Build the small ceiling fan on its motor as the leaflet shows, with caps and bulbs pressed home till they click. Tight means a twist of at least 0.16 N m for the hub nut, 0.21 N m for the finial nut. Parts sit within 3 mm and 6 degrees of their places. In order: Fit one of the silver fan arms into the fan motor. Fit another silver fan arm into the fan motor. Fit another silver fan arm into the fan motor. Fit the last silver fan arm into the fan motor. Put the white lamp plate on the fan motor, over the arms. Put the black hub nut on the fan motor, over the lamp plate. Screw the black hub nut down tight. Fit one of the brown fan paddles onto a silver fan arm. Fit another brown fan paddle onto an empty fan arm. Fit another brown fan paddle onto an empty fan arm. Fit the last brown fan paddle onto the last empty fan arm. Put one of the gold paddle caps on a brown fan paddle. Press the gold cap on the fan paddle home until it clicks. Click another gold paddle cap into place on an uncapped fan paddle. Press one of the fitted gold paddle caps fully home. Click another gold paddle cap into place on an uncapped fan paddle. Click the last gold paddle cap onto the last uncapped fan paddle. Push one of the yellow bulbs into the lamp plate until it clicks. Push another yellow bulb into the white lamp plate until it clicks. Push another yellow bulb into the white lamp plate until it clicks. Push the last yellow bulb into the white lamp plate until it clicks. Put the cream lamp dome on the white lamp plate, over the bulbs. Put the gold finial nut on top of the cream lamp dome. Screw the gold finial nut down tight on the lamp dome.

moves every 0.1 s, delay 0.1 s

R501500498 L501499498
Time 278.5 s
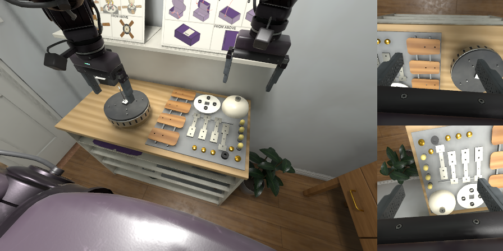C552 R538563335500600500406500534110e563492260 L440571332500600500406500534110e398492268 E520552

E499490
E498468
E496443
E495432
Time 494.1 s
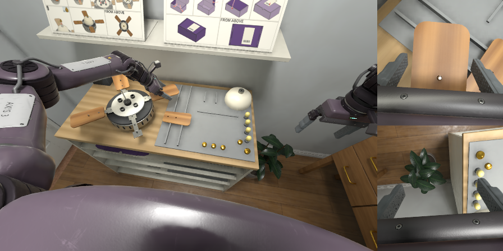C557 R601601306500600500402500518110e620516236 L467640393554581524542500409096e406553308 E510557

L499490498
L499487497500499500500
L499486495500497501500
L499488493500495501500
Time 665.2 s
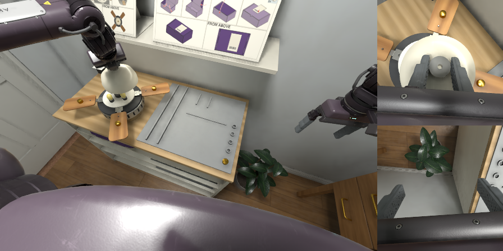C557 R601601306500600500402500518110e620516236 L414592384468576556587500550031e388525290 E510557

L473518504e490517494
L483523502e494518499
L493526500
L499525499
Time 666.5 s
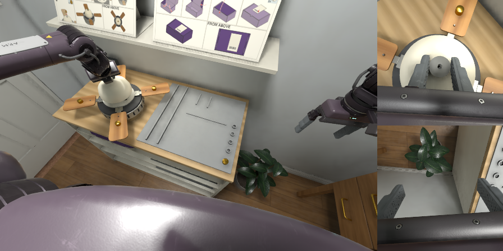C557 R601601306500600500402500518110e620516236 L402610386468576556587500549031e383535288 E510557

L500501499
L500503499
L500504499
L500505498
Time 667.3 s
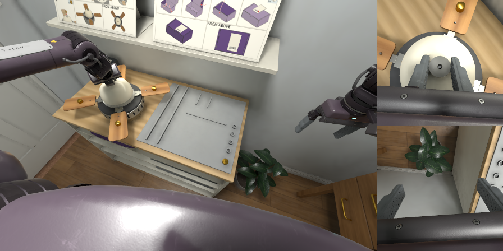C557 R601601306500600500402500518110e620516236 L402614386468576556587500550031e383536289 E510557

L500505498
L500505499
L500503499
hold
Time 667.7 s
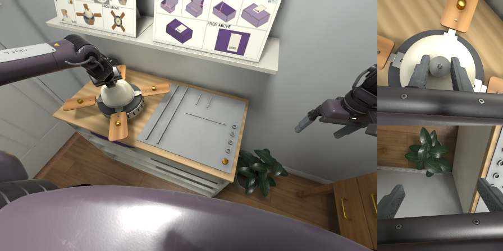C557 R601601306500600500402500518110e620516236 L402617386468576556587500550031e384536289 E510557

L501500498
hold
L500500499
L500500499500500499515
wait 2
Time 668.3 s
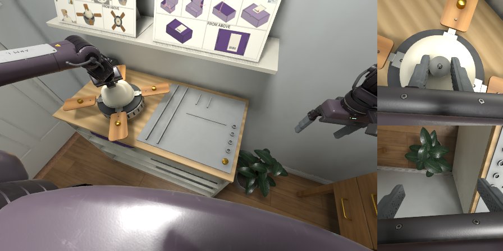C557 R601601307500600500402500518110e620516236 L402617386468576556587500549031e383536289 E510557

hold
hold
L499499499500500500500
L500497499
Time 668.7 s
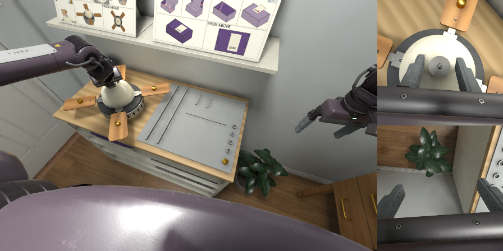C557 R601601306500600500402500518110e620516236 L402617386468576556587500549046e383537289 E510557

L500492499
L500486499
L500483498
L501482498
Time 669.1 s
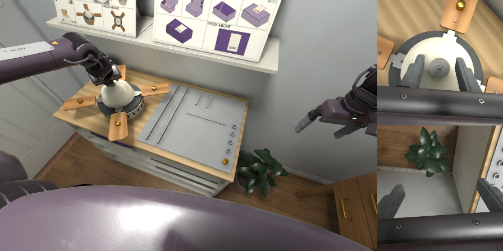C557 R601601306500600500402500518110e620516236 L402614386468576556587500549046e383536289 E510557

L502481497499499499500
L507481494497498498500
L517480488493496496500
L529484479490493494500
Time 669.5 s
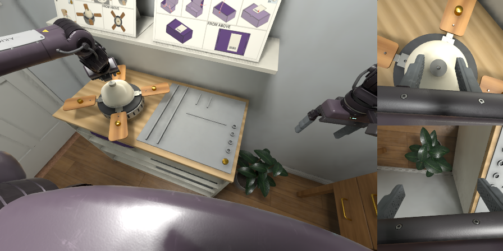C557 R601601306500600500402500518110e620516236 L403606385469578554586499551046e383534288 E510557

L543496471488491493500e522486520
L552507465488492492500e526485522
L554513464490493493500e528482520
L553517464492495495500e527488519
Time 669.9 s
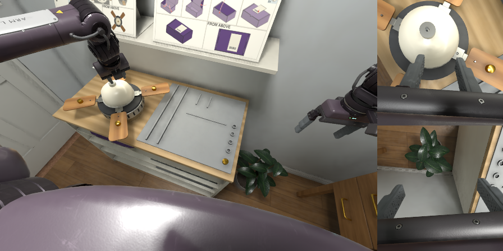C557 R601601306500600500402500518110e620516236 L421604374473589537580499560046e391528295 E510557

L552519465494496495500e529489518
L552521466495497495500e529493518
L552521467495497496500e531497519
L551522466495498496500e535496518
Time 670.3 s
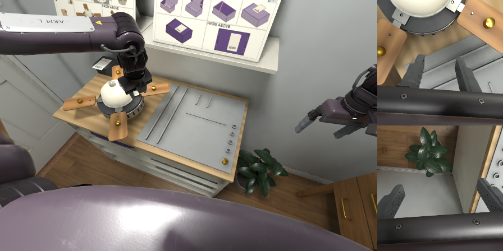C557 R601601306500600500402500518110e620516236 L444612359477594527576499565046e402523302 E510557

L551521467496498496500e536499517
L551520467496498497500
L551521467496498496500e541504515
L550522468497497496500e544504513
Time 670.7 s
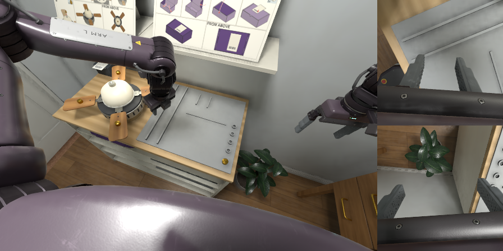C557 R601601306500600500402500518110e620516236 L464621347481596521574500568046e418523310 E510557

L550521468497497496500e543512512
L551521468496497496500e542518510
L551521468496497496500e542520507
L551521468496497495500e541521504
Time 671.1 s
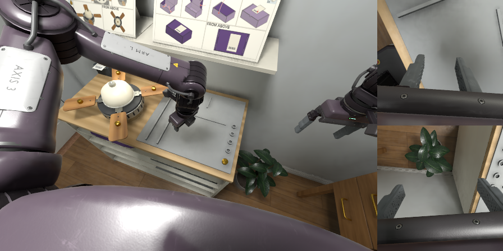C557 R601601306500600500402500518110e620516236 L490632331485598514570500571046e437527315 E510557

L551521468496497495500e540522501
L551520468496497495500e540523498
L551520468496496495500e540525495
L550520470496496495500e539523492
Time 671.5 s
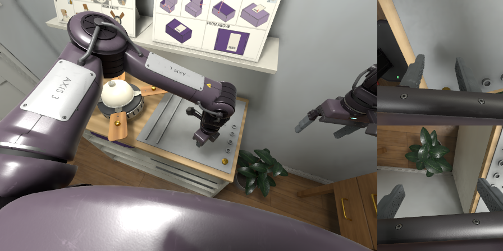C557 R601601306500600500402500518110e620516236 L514641317491599507567500574046e455537316 E510557

L545519473496496495500e534524491
L537515478497497495500e524524491
L525510484498498496500e515517493
L513505491e511510495
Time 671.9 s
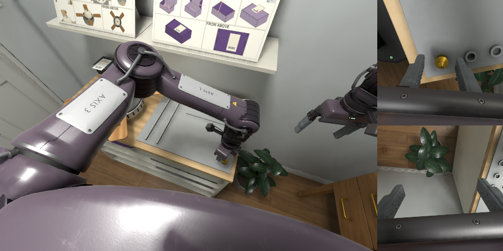C557 R601601306500600500402500518110e619516237 L534650306498600501562500578046e469547312 E510557

L504501496
hold
hold
hold
